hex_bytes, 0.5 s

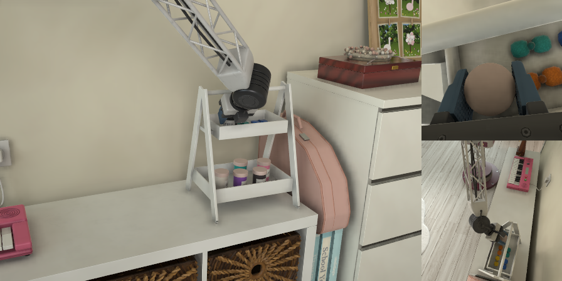R 68 367 1319, -25 64 73, 95 0 32, 45. Camera 656, 1 32 95, 100 -3 0

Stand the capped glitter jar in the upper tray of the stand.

7FD801805800800800670
